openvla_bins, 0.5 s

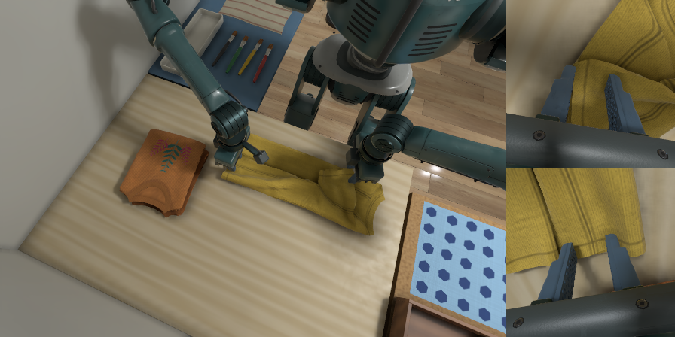R -51 -21 711, -1 37 93, -39 85 -35, 31. L 270 11 691, 0 38 93, -6 92 -38, 32. Base. Camera 684, 1 -38 -93

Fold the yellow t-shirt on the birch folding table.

128 132 137 128 128 128 73 128 132 137 128 128 129 75 128 128 128
